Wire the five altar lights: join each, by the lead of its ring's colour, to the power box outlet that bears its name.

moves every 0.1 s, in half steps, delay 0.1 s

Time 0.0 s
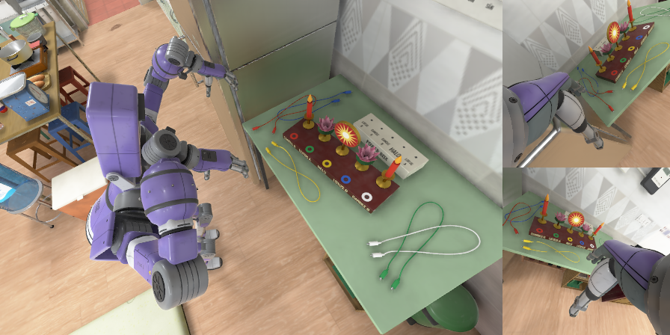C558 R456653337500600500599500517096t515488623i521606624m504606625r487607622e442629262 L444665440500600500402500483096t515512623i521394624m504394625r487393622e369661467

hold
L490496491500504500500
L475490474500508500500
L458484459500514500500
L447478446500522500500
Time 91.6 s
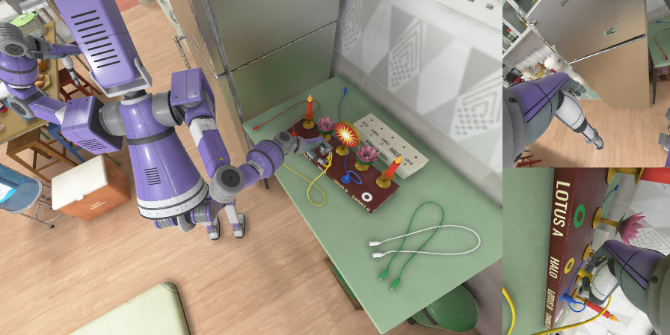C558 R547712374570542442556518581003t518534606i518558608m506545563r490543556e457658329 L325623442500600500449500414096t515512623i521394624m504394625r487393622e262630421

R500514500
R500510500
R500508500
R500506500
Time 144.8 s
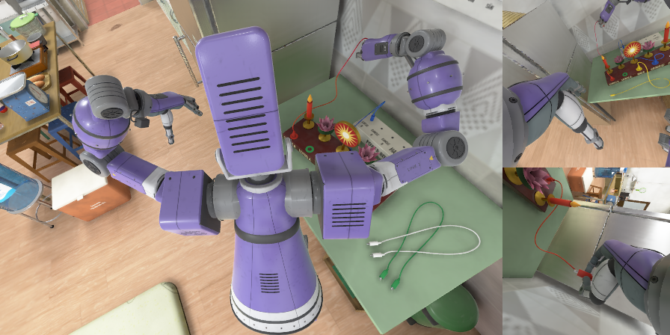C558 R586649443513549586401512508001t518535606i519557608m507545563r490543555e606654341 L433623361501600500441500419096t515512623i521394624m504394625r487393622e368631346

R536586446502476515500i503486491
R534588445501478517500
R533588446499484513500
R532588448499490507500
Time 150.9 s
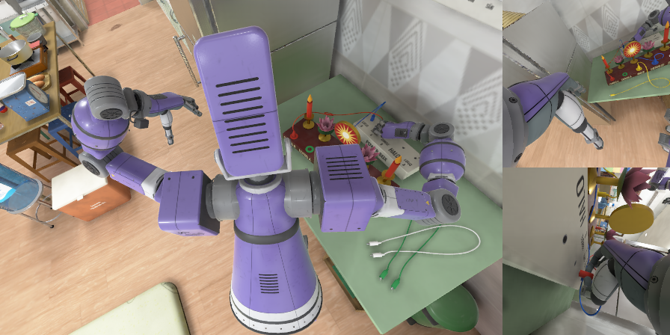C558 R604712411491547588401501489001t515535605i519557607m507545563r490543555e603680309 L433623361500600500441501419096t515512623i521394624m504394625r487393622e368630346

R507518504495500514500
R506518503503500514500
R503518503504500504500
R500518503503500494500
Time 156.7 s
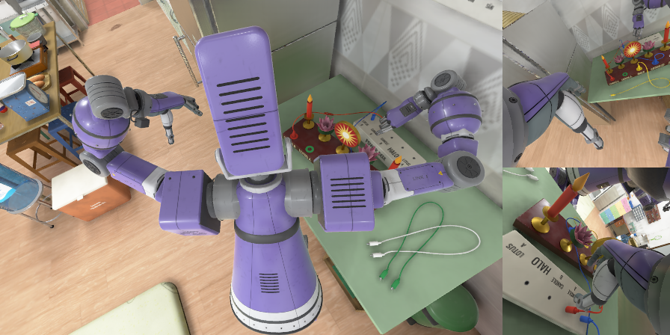C558 R600696394485594530410499457044t515506620i515588621m507543574r490540566e610658325 L433623361500600500441500419096t515512623i521394624m504394625r487393622e368630346

hold
R494486503500504506500t500503496i500496494
R487470502503508511500t501509487i501490486
R482452502505512518500t501512486i501489487
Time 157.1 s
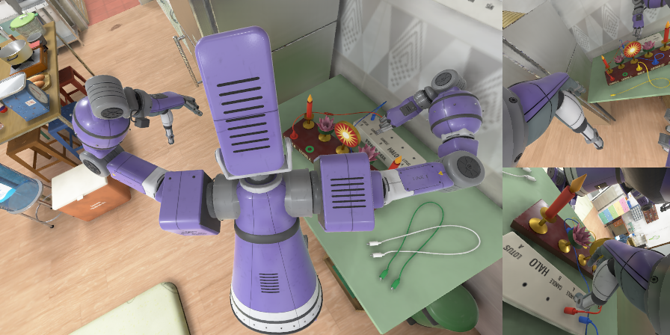C558 R599694394483594530409497458041t515508618i515585618m507543574r490540566e610657325 L433623361500600500441500419096t515512623i521394624m504394625r487393622e368630346

R476442503507516522500t501510490i501490492
R473436503507518525500t501508497i501495499e510458468
R470434500507518525500t500504499i501495499m500500499e512424463
R470436500507518525500t500500499i500498500m499500500e508378461 Le500502500
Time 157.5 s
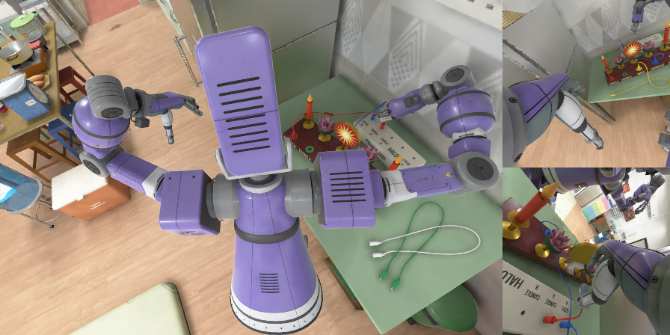C558 R593681395473589537406485468022t517521607i517573608m507543574r490540566e612652320 L433623361500600500441500419096t515512623i521394624m504394625r487393622e368630346

R472440501505518524500t500501500i500497500e500380470
R477446501504518522500e495420473
R479454500504516520500t500502500i500499500e496464472
R479458497502516518500i500497499e500498470
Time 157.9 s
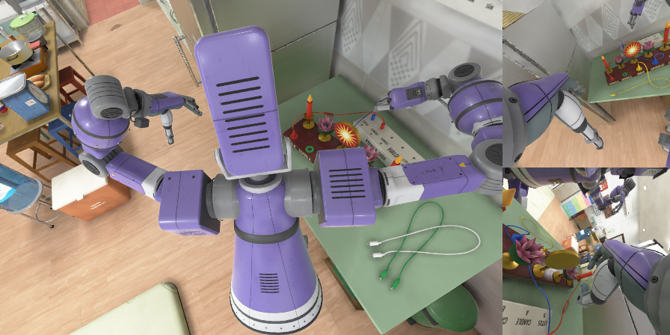C558 R587669395464583544407470480020t517522607i517570608m506543574r490540566e612631313 L433623361500600500441500419096t515512623i521394624m504394625r487393622e368630346

R479458497501516517500t500507498i501492497m501500498r500501498e501516466
R477460495501516517500t500501500i500501500m501500500r500500501e503524470
R476462494501516517500i500502501r500500501e501522469
R474464493499516516500m500500501e500520467
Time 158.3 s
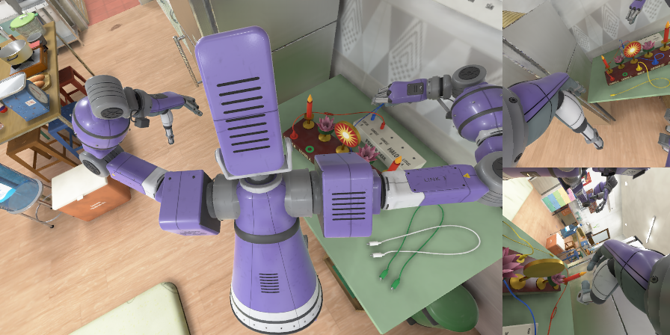C558 R582660394460578549409459490014t516526606i517567607m507543573r490540565e612632306 L433623361500600500441500419096t515512623i521394624m504394625r487393622e368630346

R472468486495518514500e498520463
R472474483492518512500e495510461
R479486481490516508500e496506466
R488496486492510506500e496500475
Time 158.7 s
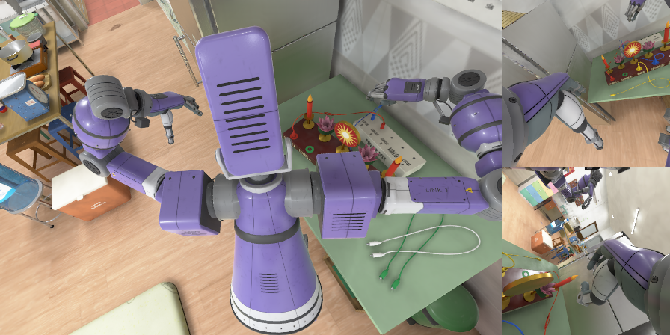C558 R577654392459576551413451504017t516524606i517569608m506543574r490540566e612635299 L433623361500600500441500419096t515512623i521394624m504394625r487393622e368630346

R494498495497504503500
hold
hold
hold
B497499499
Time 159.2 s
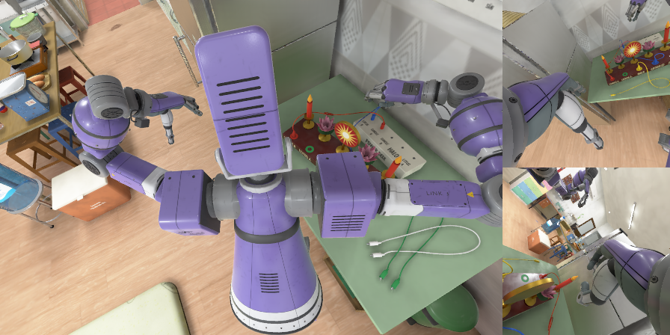C558 R576654390460577550414450508017t516524606i517569608m506543574r490540566e611635296 L433623361500600500441500419096t515512623i521394624m504394625r487393622e368630346

B487497498
B473495495
B458492492
B448490490
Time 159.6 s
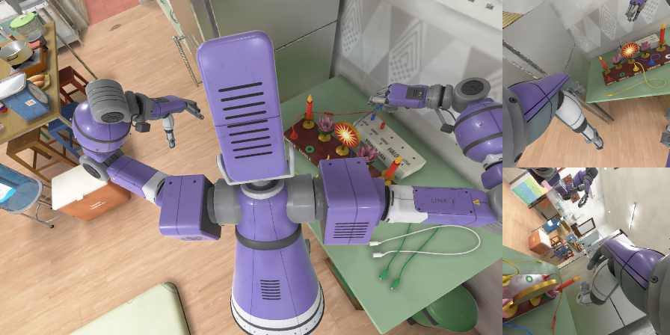C558 R578655383460577550414450509017t516524606i517569608m506543574r490540566e612635290 L435624356500600500440500420096t515512623i521394624m504394625r487393622e369630342

B441488489
B439488489
B439488488
B444489489
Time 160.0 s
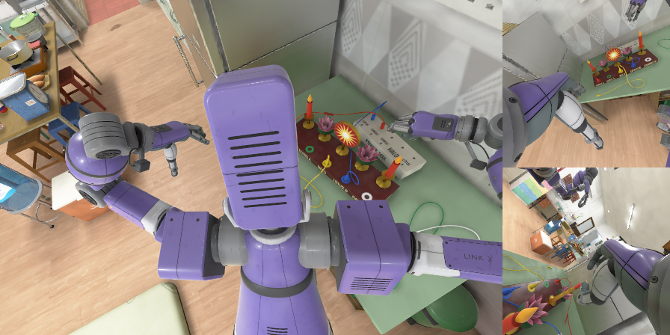C558 R585654355462577552414450511017t516524606i517569608m506543574r490540566e616635262 L441623332500600500438500422096t515512623i521394624m504394625r487393622e375630322

B453491491
B466493494
B481496496
hold
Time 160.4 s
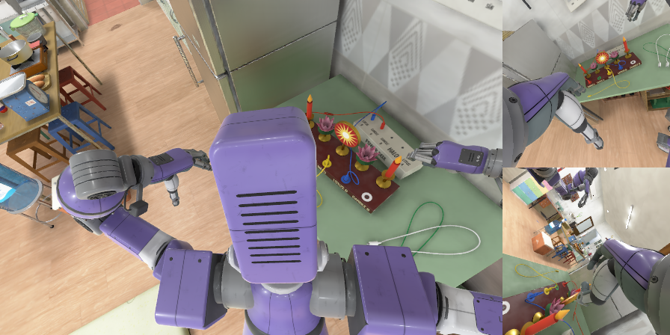C558 R589654333463576553415450513017t516524606i517569608m506543574r490540566e618635238 L445623313500600501436501423096t515512623i521394624m504394625r487393622e379630304

hold
hold
hold
hold
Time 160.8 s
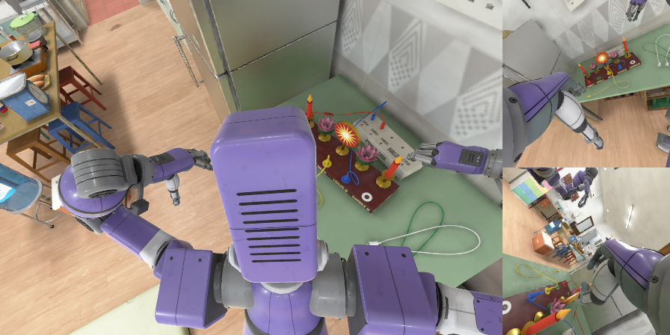C558 R589654334463577553415450513017t516524606i517569608m506543574r490540566e619635237 L445623315500600500436500423096t515512623i521394624m504394625r487393622e380630303

hold
hold
R493496502496506496500
R485492502491514492500
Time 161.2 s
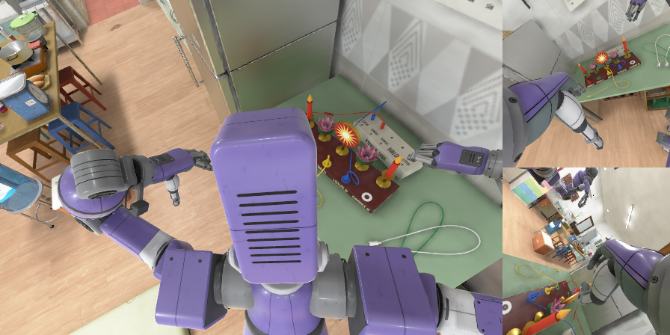C558 R589654334464577553415450514017t516524606i517569608m506543574r490540566e619635237 L445623314500600500436500423096t515512623i521394624m504394625r487393622e380630303

R476488503487520488500
R470486503484526488500
R466486504481530485500
R466486504481530485500
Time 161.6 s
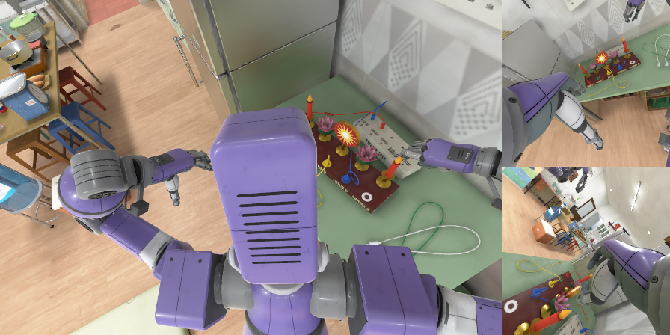C558 R585652334479585549414460533017t516524606i517569608m506543574r490540566e618633234 L445623314500600500436500423096t515512623i521394624m504394625r487393622e380630303

R466488504480528487500
R465492506480528487500
R464494507477528487500
R464498507475528488500
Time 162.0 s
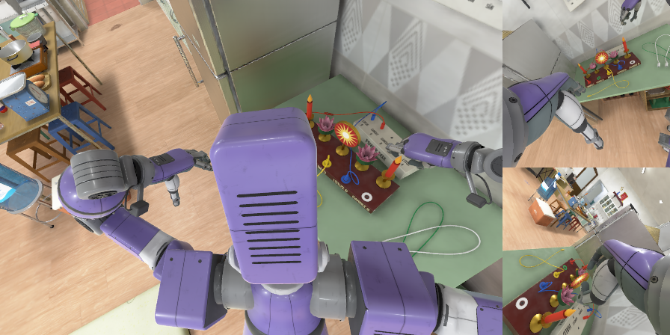C558 R578650335497592538420475554017t516524606i517569608m506543574r490540566e617628235 L445623314500600500436500423096t515512623i521394624m504394625r487393622e380630303

R465502506477528490500
R462508506476528491500
R465518506473526497500
R468532509470524503500
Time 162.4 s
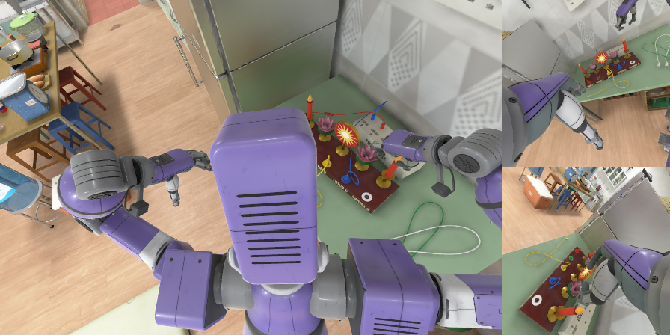C558 R571652335510597520431492572017t516524606i517569608m506543574r490540566e621632249 L445623314500600500436500423096t515512623i521394624m504394625r487393622e380630303

R473550505474516511500
R477564501477506519500
R490574493483496528500
R497576494489490533500
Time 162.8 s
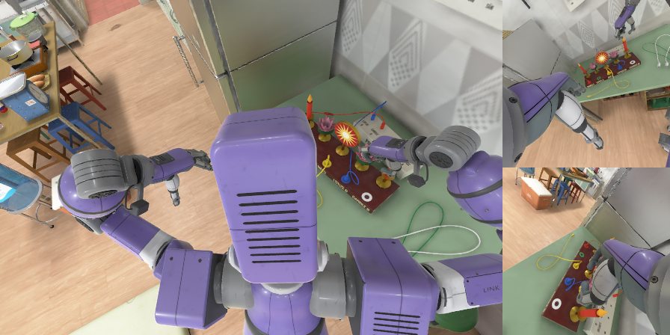C558 R565663335501600501438500578017t516524606i517569608m506543574r490540566e621646264 L445623314500600500436500423096t515512623i521394624m504394625r487393622e380630303

R504576493493488531500
R509578490494488533500
R516580482494490530500
R520588472493490529500
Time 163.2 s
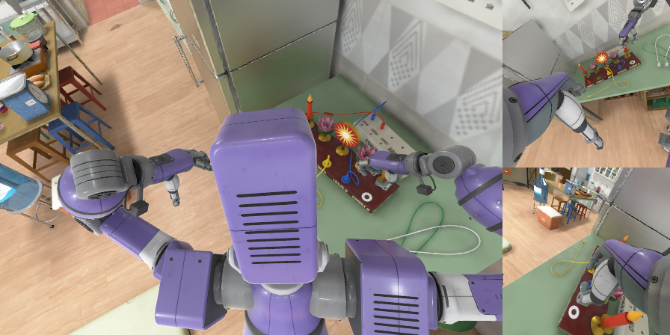C558 R565679333478597494432489573017t516524606i517569608m506543574r490540566e621632252 L445623314500600500436500423096t515512623i521394624m504394625r487393622e380630303

R519588461491492522500
R522588452491492516500
R526586442489494509500
R528584436487496505500
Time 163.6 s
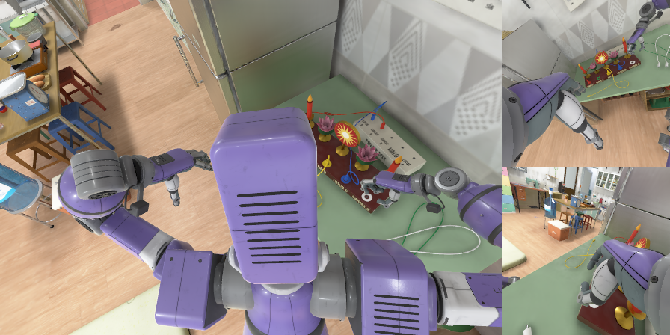C558 R569698324464592486430484570017t516524606i517569608m506543574r490540566e620631249 L445623314500600500436500423096t515512623i521394624m504394625r487393622e380630303

R531578431487498499500
R531572428487500494500
R528564428488502489500
R525556434490502488500
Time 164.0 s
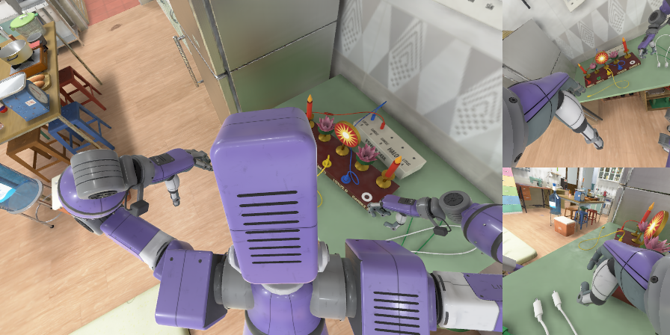C558 R576714309465591477430491571017t516524606i517569608m506543574r490540566e620629248 L445623314500600500436500423096t515512623i521394624m504394625r487393622e380630303

R522542447492502490500
R518530460494502492500
R510516477
hold
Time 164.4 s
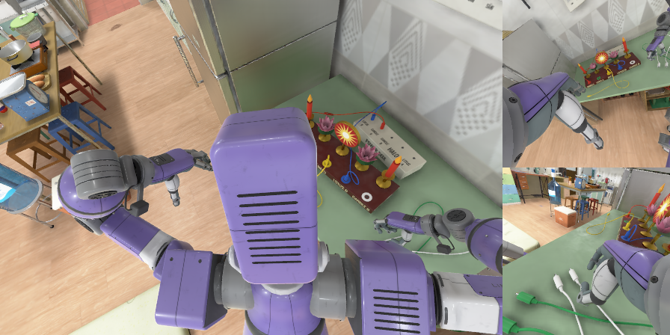C558 R580722298471592473431499572017t516524606i517569608m506543574r490540566e619626246 L445623314500600500436500423096t515512623i521394624m504394625r487393622e380630303

hold
hold
hold
R477502495499498499500
R457510491
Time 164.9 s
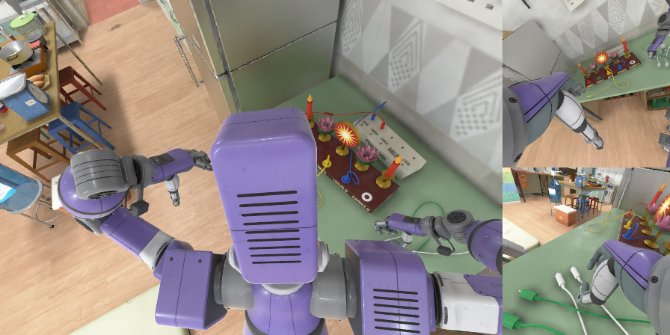C558 R580722298471592473431500572017t516524606i517569608m506543574r490540566e619626245 L445623314500600500436500423096t515512623i521394624m504394625r487393622e380630303

R456526492500498500500
R469540496
R483542498
R493534499
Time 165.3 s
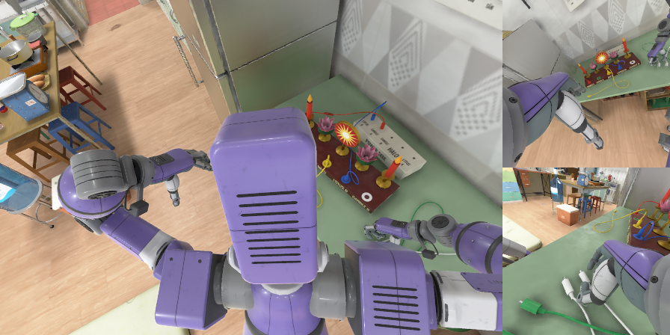C558 R572728296472592472430500571017t516524606i517569608m506543574r490540566e620629248 L445623314500600500436500423096t515512623i521394624m504394625r487393622e380630303

R500518500
R501506499
hold
hold
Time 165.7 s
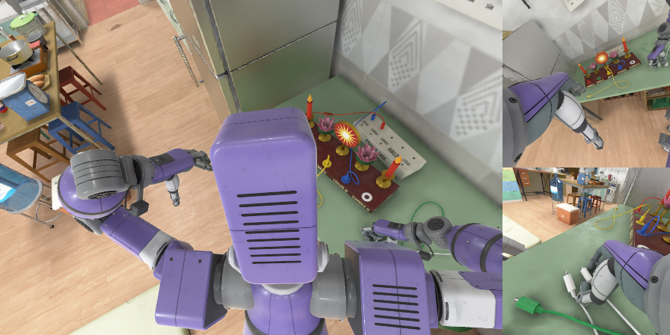C558 R572732296472592472430500571017t517524606i517569608m506543574r490540566e621633249 L445623314500600500436500423096t515512623i521394624m504394625r487393622e380630303

hold
Rt501503500i500496500
Rt501505500i500495500
hold
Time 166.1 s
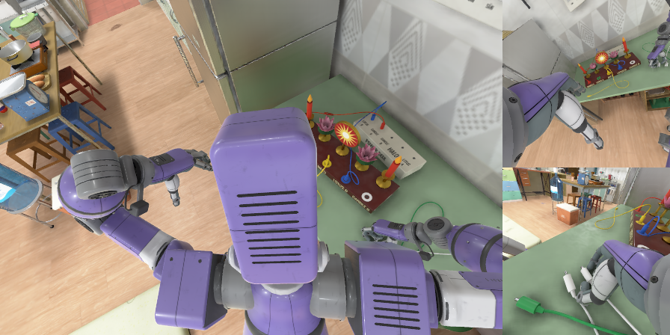C558 R572732296472592472430500571015t517525606i517568608m506543574r490540566e621633249 L445623314500600500436500423096t515512623i521394624m504394625r487393622e380630303

Ri500495500
Rt500502500i501495500
Rt500502500i501495500
Rt500503500i501495500
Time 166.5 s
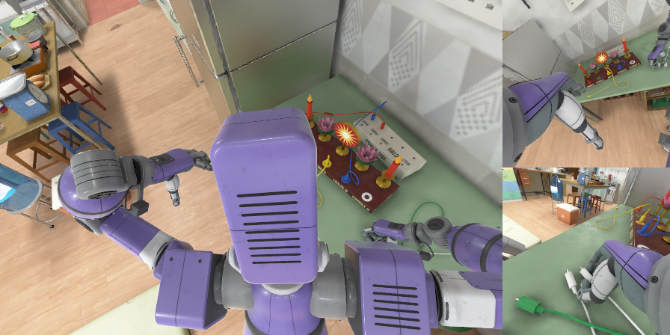C558 R572732296472592472430500571009t518529606i518563608m506543574r490540566e621633249 L445623314500600500436500423096t515512623i521394624m504394625r487393622e380630303

Rt500501500i500497500
Rt500504498i500495497m500500499r500500499
Rt501511495i502489494m500500497r500500497
Rt502516493i503485491
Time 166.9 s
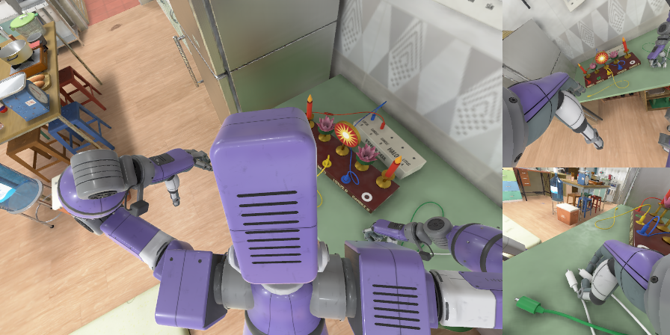C558 R572732296472592472430500571006t517530606i518559608m506543574r490540566e621633249 L445623314500600500436500423096t515512623i521394624m504394625r487393622e380630303

Rt502515493i503486492m500500497r500500497
Rm500500497r500500497
Rt502514494i502486492m500500497
Rm500500497r500500497
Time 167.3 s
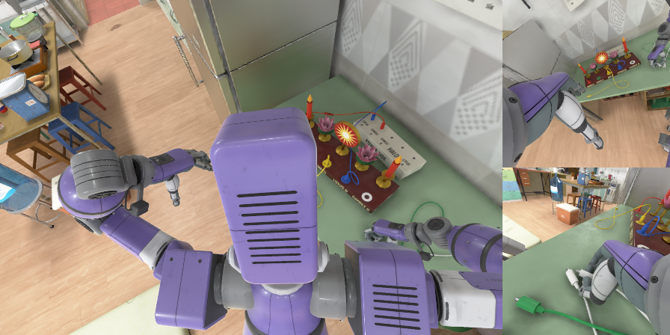C558 R572732296472592472430500571001t517535604i519557607m506543569r490540562e621633249 L445623314500600500436500423096t515512623i521394624m504394625r487393622e380630303

Ri503485491m500500497r500501497
hold
R501494501t503514493m500500497r500501497
R504476504504498498500
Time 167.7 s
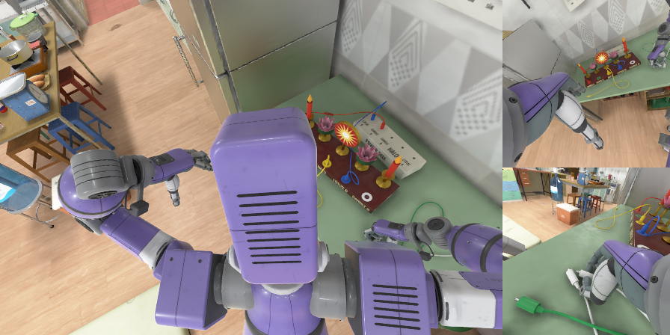C558 R572732296472592472430500571000t516535605i519557608m507543566r490541558e621633249 L445623314500600500436500423096t515512623i521394624m504394625r487393622e380630303

R503456514506494497500
R496446531510488492500i503484490m500501498r500501499
R484446547512482490500
R468454562511474488500
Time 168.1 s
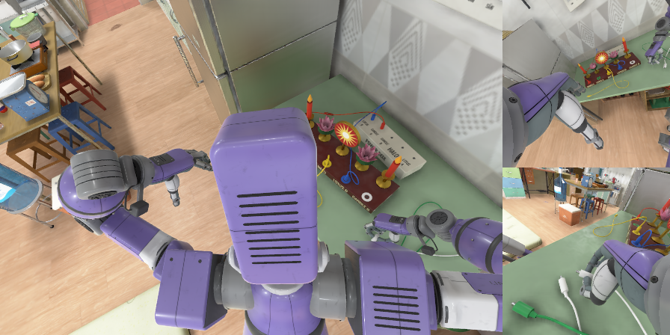C558 R572723301477594476426499567001t516535605i518557608m507544563r490542556e620628248 L445623314500600500436500423096t515512623i521394624m504394625r487393622e380630303

R452466570508470488500
R448474575505470488500
R450476573504472487500
R451476574505472486500
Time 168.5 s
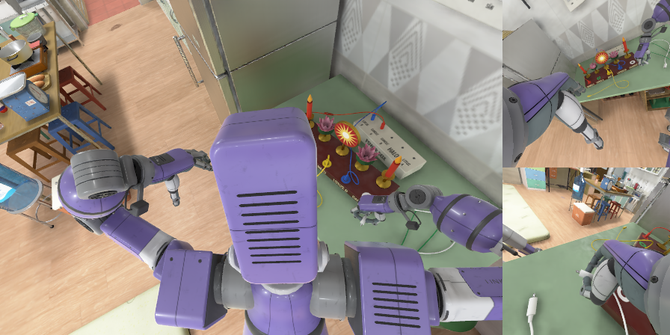C558 R563716315490597477413503550001t517535605i518557608m507544563r490542556e621639254 L445623314500600500436500423096t515512623i521394624m504394625r487393622e380630303

R450476573508472485500
R449478570511470488500
R451482569512470492500
R459486560518472498500
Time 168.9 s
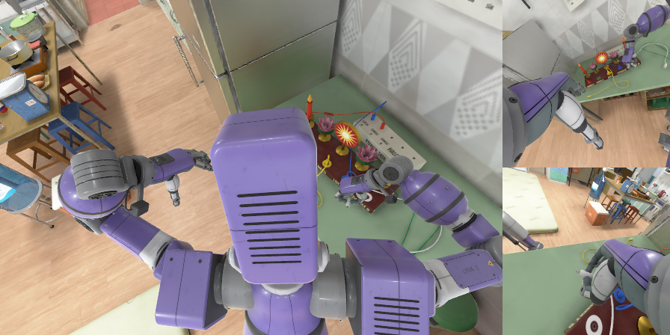C558 R553711330503598483405508531001t517535605i518557608m507544563r490542556e616665271 L445623314500600500436500423096t515512623i521394624m504394625r487393622e380630303

R467490548524474503500
R482496532529478510500
R492502517532482516500
R506508503532488518500
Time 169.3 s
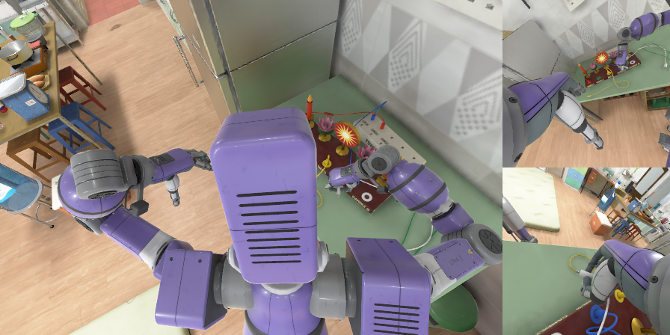C558 R547710340501600501401501515001t517535605i518557608m507544563r490542556e611672280 L445623314500600500436500423096t515512623i521394624m504394625r487393622e380630303

R511512494529492521500
R516514488529494524500
R519514485532494524500
R523512483533496520500
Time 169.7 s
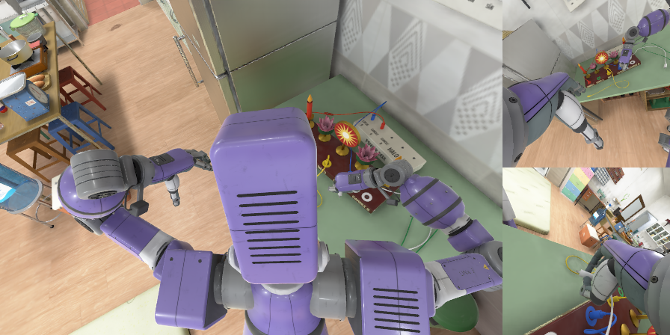C558 R549712340485596522402483507001t517535605i518557608m507544563r490542556e615670269 L445623314500600500436500423096t515512623i521394624m504394625r487393622e380630303

R526510483535496518500e520448442
R528508485536498514500
R529504489536500508500
R524500492530500503500e510442480
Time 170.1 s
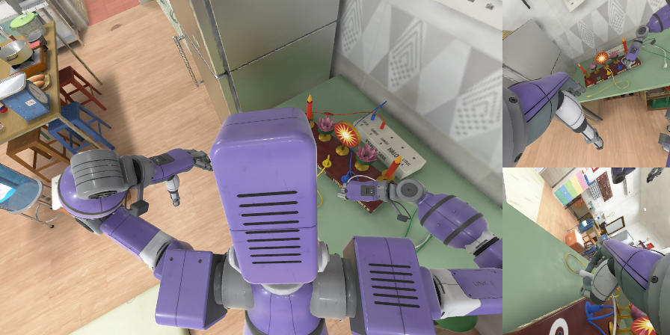C558 R554713337474585545404471500001t517535605i518557608m507544563r490542556e619659256 L445623314500600500436500423096t515512623i521394624m504394625r487393622e380630303

R517498496524500500500e507458490
R514498497523500499500e500492476
R518496495524502497500e492530449
R530490497529506492500e484548431
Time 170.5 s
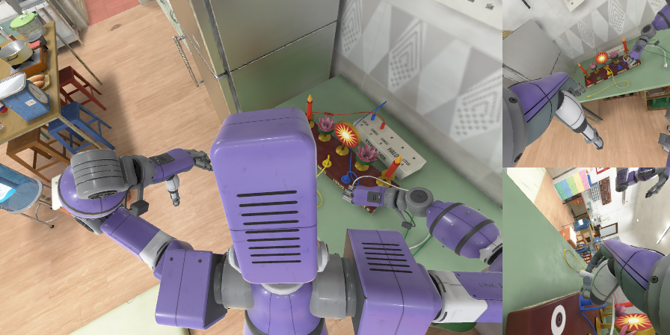C558 R558712337474576559404471495001t517535605i518557608m507544563r490542556e621652252 L445623314500600500436500423096t515512623i521394624m504394625r487393622e380630303

R537486498533508487500e478548429
R534482501533508484500e477540436
R533482503533510484500e476534440
R533484503535510483500
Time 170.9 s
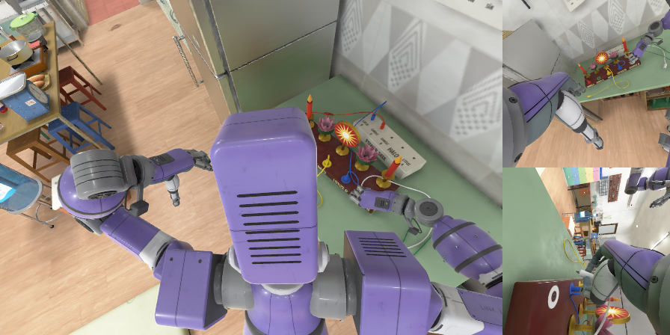C558 R565708338484562577402482494001t517535605i518557608m507544563r490542556e617661238 L445623314500600500436500423096t515512623i521394624m504394625r487393622e380630303

R531486501532510483500
R529492504528510485500
R524502503523508486500
R519512503519504491500
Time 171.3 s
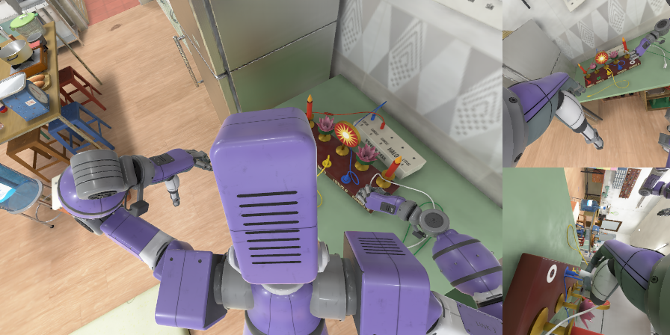C558 R572705339496545589400494499001t517535605i518557608m507544563r490542556e611668228 L445623314500600500436500423096t515512623i521394624m504394625r487393622e380630303

R511514502514502494500
hold
hold
R500500500
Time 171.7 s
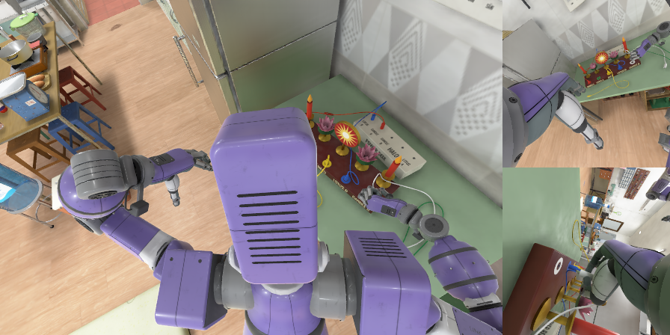C558 R574707339499538593400498500001t517535605i518557608m507544563r490542556e607675225 L445623314500600500436500423096t515512623i521394624m504394625r487393622e380630303

hold
R500506500500500497500
R500516500498500493500e507492504
R501524501498500493500e506494505
R503528500e499506504
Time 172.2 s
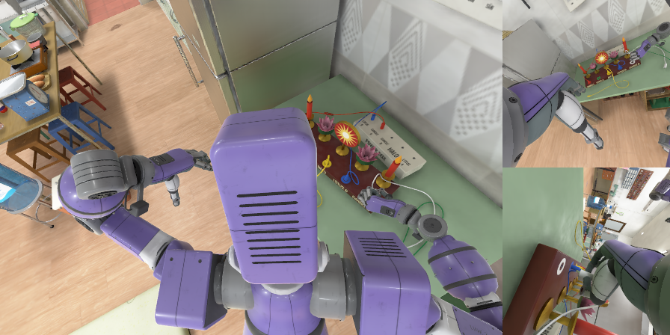C558 R574709339500538592400501500001t517535605i518557608m507544563r490542556e607674225 L445623314500600500436500423096t515512623i521394624m504394625r487393622e380630303

R501526501501500499500e493514502
R500524500
R500516500
R500512500
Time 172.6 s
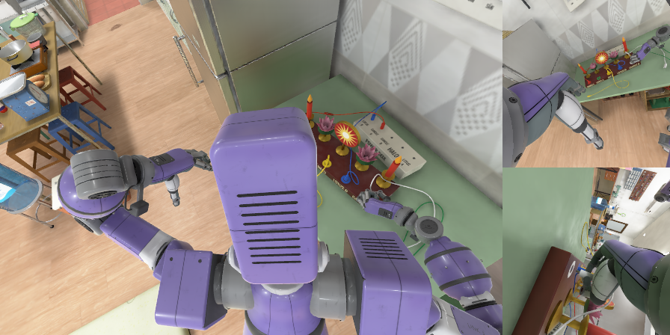C558 R575714340501538593400502500001t517535605i518557608m507544563r490542556e606676226 L445623314500600500436500423096t515512623i521394624m504394625r487393622e380630303

R500508500
R500506500
R500506500e491514498
R500506500e487520496
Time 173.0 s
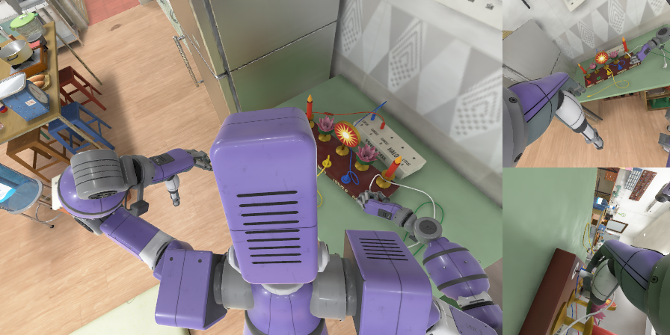C558 R575716339501538593400502500001t517535605i518557608m507544563r490542556e606677226 L445623314500600500436500423096t515512623i521394624m504394625r487393622e380630303

R500506500e489516498
R500506500499500501500
R501506499
R501506499
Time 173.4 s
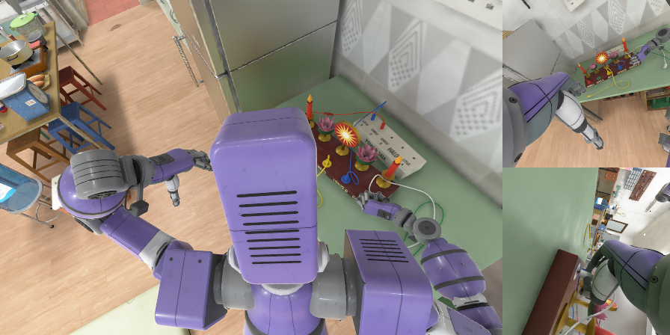C558 R575717339501538593400502500001t516535605i518557608m507544563r490542556e603680225 L445623314500600500436500423096t515512623i521394624m504394625r487393622e380630303

hold
hold
R501508501500500503500
R501510499
